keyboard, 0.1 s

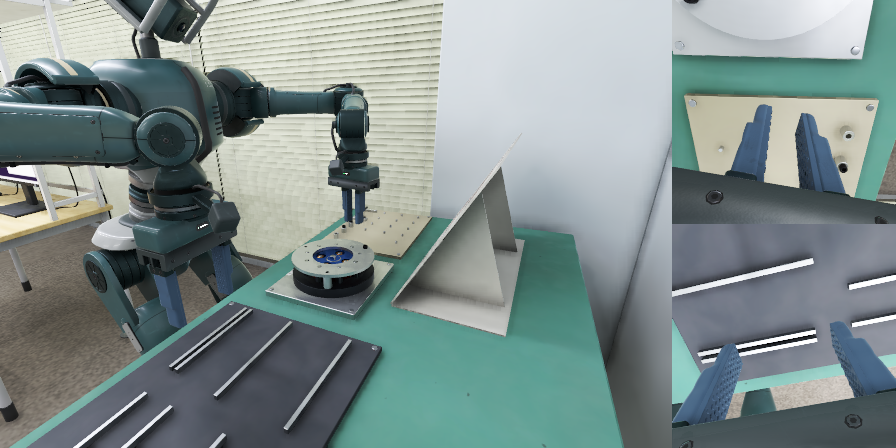R -182 250 402, 0 100 1, -46 1 -89, 71. L 32 278 783, 0 100 -1, -77 0 63, 21. Base. Camera 363, -1 35 94, 100 3 0

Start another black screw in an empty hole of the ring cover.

L> a2 w11 q12
